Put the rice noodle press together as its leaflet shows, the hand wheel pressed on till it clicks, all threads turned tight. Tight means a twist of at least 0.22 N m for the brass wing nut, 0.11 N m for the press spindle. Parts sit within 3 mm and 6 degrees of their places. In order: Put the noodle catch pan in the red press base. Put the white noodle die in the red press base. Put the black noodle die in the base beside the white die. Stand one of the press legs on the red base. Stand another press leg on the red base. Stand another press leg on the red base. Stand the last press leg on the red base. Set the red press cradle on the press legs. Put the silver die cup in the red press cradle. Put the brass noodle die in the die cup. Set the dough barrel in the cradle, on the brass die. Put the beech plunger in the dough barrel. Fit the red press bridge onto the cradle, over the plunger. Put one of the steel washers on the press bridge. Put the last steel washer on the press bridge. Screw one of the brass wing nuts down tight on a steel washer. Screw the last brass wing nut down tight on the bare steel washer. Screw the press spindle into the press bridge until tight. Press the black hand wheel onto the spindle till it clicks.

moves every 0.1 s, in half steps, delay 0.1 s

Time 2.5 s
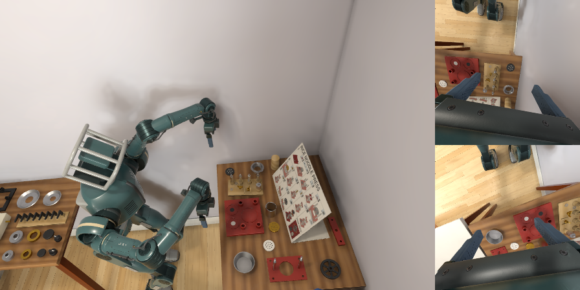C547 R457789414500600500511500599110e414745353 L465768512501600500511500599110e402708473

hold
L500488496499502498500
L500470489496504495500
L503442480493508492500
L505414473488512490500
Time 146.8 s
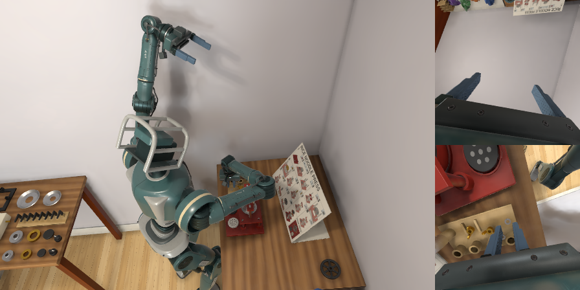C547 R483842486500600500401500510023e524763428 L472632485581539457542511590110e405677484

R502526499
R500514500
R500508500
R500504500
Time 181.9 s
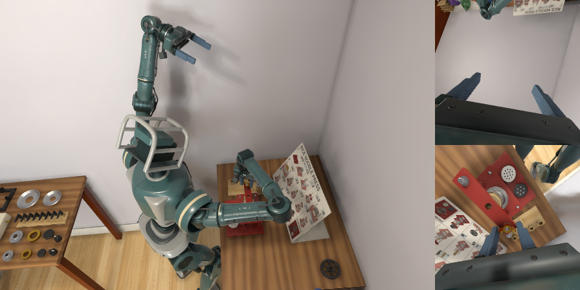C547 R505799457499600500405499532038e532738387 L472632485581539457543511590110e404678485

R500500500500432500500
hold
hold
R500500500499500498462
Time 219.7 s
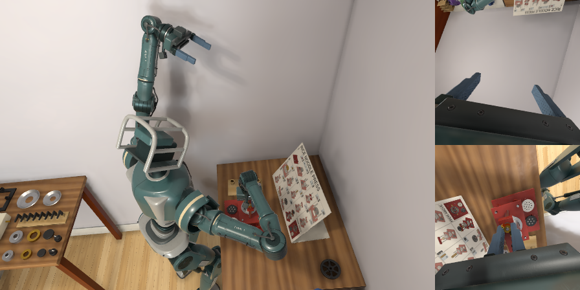C547 R506799428500600500400500508015e523741355 L472632485581539457543511590110e405678485

R500500500500612500500
R500500500500614500500
R500500500502614499500
R500500500502614499500e499496496
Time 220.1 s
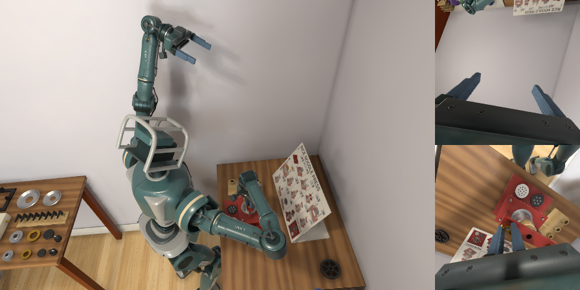C547 R506799428500600500437500578015e523740355 L472632485581539457542511590110e405678485

R500500500503614501500
R500500500501614502500
R500500500501614502500e499498498
R500500500500614500500
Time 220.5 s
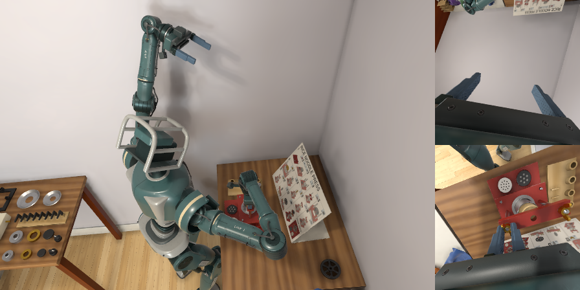C547 R506799428500600500515500599015e523740355 L472632485581539457542511590110e405678485

R500500500502614499500
R500500500502612499500e498496501
R500500500500612500500
R500500500500614500500
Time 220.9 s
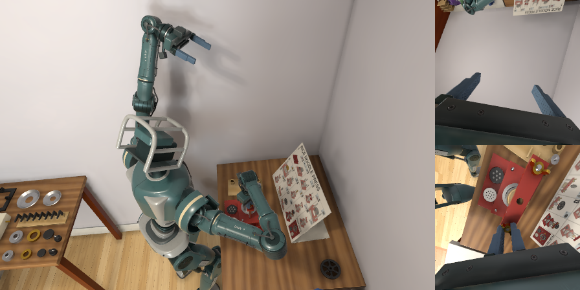C547 R506799428500600500583500556015e522739355 L472632485581539457542511590110e405677485

R500500500502614499500
R500500500502614499500e498494501
R500500500500614500500
R501500502501614502500
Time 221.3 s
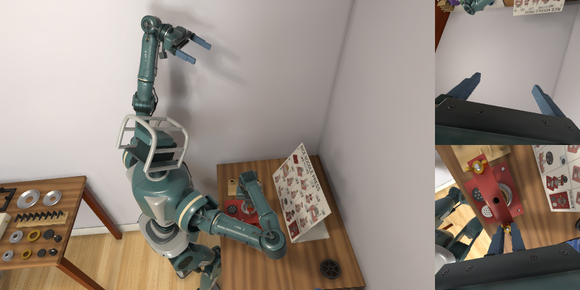C547 R506799428500600500597500476015e522739355 L472632485581539457543511590110e405677485

R500500500503614501500
R500500500502614499500e498496501
R500500500500614500500
R500500500501614502500
